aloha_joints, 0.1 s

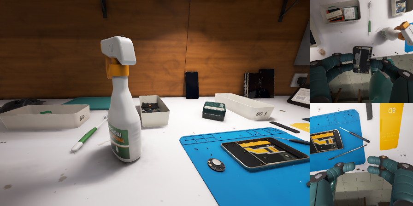R joints 65 109 -35 129 -77 82 -51, 382 -358 863, 0 -3 -100, 12 -99 3, 24, tips 0 -21 129, 12 20 131, -12 20 131. L joints 129 91 -59 125 -55 108 -23, 358 244 1043, 0 2 -100, -8 -100 -2, 32, tips 0 26 129, 12 -23 130, -12 -24 130. Torso joints 360. Base. Head 3 17. Camera 186 5 927, 95 5 -30, 5 -100 0
[2.246, 1.584, -1.024, 2.180, -0.957, 1.883, -0.405, 0.26, 0.000, 0.026, 0.129, 0.012, -0.023, 0.130, -0.012, -0.024, 0.130, 1.141, 1.902, -0.602, 2.251, -1.350, 1.427, -0.895, 0.19, 0.000, -0.021, 0.129, 0.012, 0.020, 0.131, -0.012, 0.020, 0.131, 0.360, 0.000, 0.000, 0.000, 0.051, 0.300]

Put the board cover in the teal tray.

[2.247, 1.579, -1.025, 2.178, -0.958, 1.884, -0.403, 0.23, 0.000, 0.025, 0.129, 0.012, -0.021, 0.130, -0.012, -0.022, 0.130, 1.139, 1.902, -0.604, 2.248, -1.350, 1.426, -0.899, 0.19, 0.000, -0.021, 0.129, 0.012, 0.020, 0.131, -0.012, 0.020, 0.131, 0.360, 0.000, 0.018, -0.004, 0.052, 0.300]
